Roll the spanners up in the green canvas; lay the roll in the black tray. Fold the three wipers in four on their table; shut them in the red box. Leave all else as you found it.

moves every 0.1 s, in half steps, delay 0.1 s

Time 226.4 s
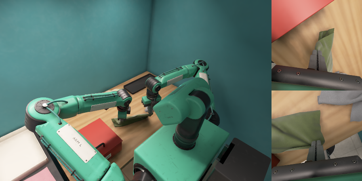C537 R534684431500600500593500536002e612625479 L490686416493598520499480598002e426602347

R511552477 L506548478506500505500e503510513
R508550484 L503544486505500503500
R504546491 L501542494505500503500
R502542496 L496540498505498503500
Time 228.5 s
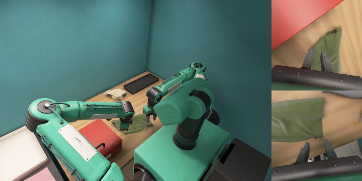C537 R536691427500600500586500552040e610628480 L491689410491596525502475597023e425600344

R474468507500462500500e483480498 L441424498480520495500
R470472512500462500506 L424426501482520496505
R467478513501464498500 L413434504482522496500
R465482512501464498505 L408446506481522497500
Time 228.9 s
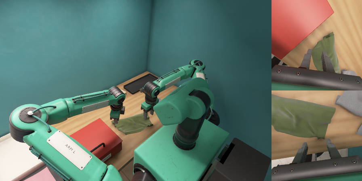C537 R531686429500600500570500571052e607625480 L480675410496599514513487598028e421599335

R464486514500462500500 L407464508483520498500e485512477
R464488514502464501506 L411480505486518497500e487514485
R468492511502464501500 L412492506491516500500
R470496507500464500504 L412498506497512501503
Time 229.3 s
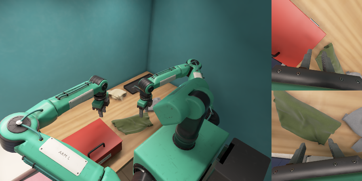C537 R522682433500600500545500589063e600624481 L458666413501600501530499596028e416603328

R472498506500464500500 L412504508500510500500
R470498507500462500505 L408506511502510501500
R470498507500462500500 L408512511501510503500e490522493
R472500506502464501504e476500499 L408516511501510503500e492520498
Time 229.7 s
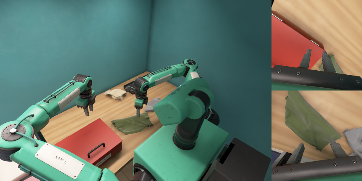C537 R515682435500600500519500598072e594625481 L438667416501600501537499593031e413608325

R473498505502464501500e476498499 L415520510499510502500e492524503
R471498504500464500504e475502501 L422522509500508500500e493526505
R471498504500464500500e473506500 L441520507502506501500
R473498505500464500504e475508501 L460516505501504503500
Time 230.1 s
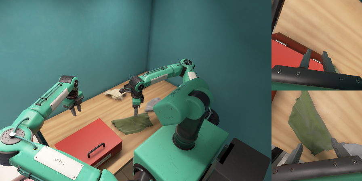C537 R509682436500600500491500600080e589625481 L420672418501600500543499590031e411613325

R476498504500468500500e476504499 L482506500
R479500503500472500500 L496500498
R484498501502478501500 L501498498500500500500
R488498501502484501500
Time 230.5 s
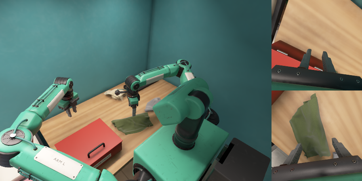C537 R504682437500600500470500596084e585626481 L416674419500600500545500589031e411613325

hold
hold
hold
hold
hold
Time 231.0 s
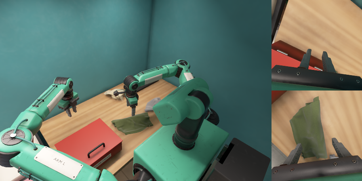C537 R503682438500600500464500593084e584626481 L416674419500600500545500589031e411613325

R503498499 L503498499
L504498500
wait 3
R502508496
R500522496500500500503
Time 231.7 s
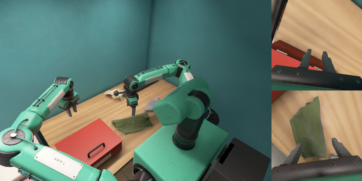C537 R503682438500600500464500593084e584626481 L417674419500600500545500589031e411613325

R499536493 L501498498
R500544491499500502503
R500548491
R500548496500500500500e490524502
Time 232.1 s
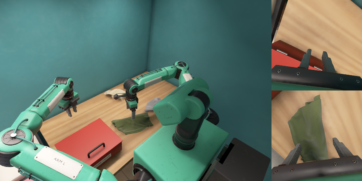C537 R502691437500600500464500593088e583631482 L416674419500600500545500589031e411613325

R500550496e490522502
R501550498e493524501
R501546498e496522500
R501538498
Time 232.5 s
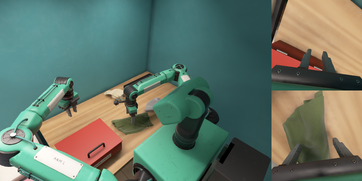C537 R502702436500600500464500593088e582636482 L416674419500600500545500589031e411614325

R501526498
R501516498
R503510499
hold
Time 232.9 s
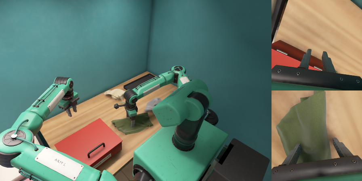C537 R502707436500600500464500593088e581638482 L417674419500600500545500589031e411614325

R501498498
R501498498500500500494
R500498500
R500498500500500500496
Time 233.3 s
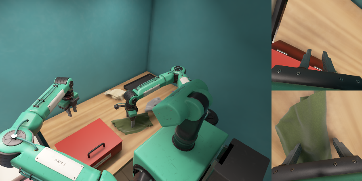C537 R502708436500600500464500593082e581638482 L416674419500600500545500589031e411614325

hold
R501498498500500500494
R500498500
R502498501500500500494
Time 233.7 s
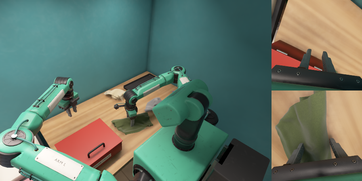C537 R502708436500600500464500593072e581638482 L416674419500600500545500589031e411614325

R502498501
R500498500502500501494
hold
R501498498500500500497
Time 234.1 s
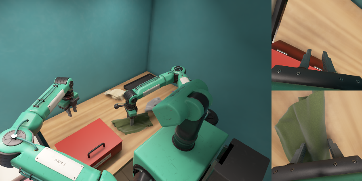C537 R502707437500600500464500593060e581638482 L417674419500600500545500589031e411614325

hold
hold
R503500499500500500494
hold
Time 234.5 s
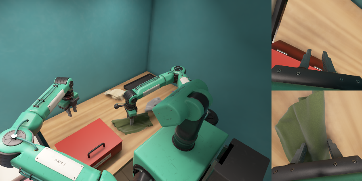C537 R502707437500600500464500593051e581638482 L417674419500600500545500589031e411614325

R501498498500500500494
hold
R501498498500500500494
hold
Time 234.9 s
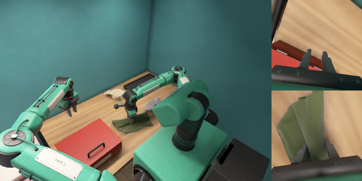C537 R502707437500600500464500593043e581638482 L416674419500600500545500589031e411614325

R501500498500500500494
hold
R501500498500500500494
hold
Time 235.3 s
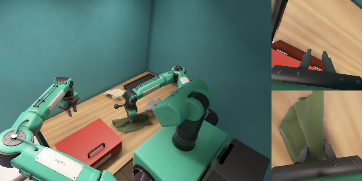C537 R502707437500600500464500593037e581638482 L417674419500600500545500589031e411614325

hold
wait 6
R503498499
R503496499
R501494498
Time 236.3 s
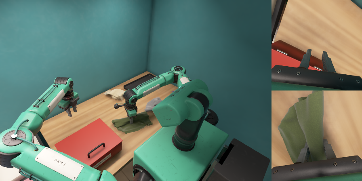C537 R502707437500600500464500593037e582638482 L416674419500600500545500589031e411614325

R501494498
R501498498500500500494
R501496498
R501494498500500500494
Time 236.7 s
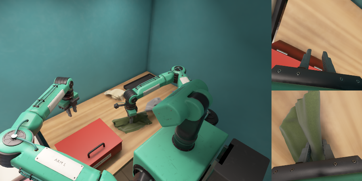C537 R502706437500600500464500593029e581638482 L416674419500600500545500589031e411614325

R501492498
hold
hold
R503500499502500501494
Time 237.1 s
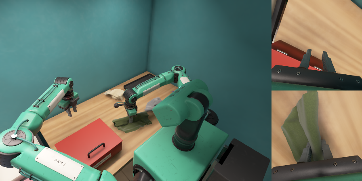C537 R502705437501600499464502593024e582637482 L417673419500600500545500589031e411614325

hold
hold
R501502498502500501494
hold
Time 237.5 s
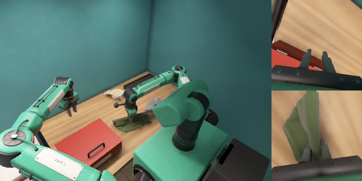C537 R502705437500600500464500593022e582637482 L416674419500600500545500589031e411614325

hold
hold
R502508501
R503506499498500499494
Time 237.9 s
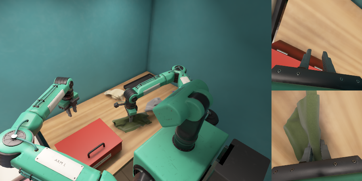C537 R502704437500600500464499593021e582637482 L416674419500600500545500589031e411614325

hold
R503504499
R503502499
R503498499
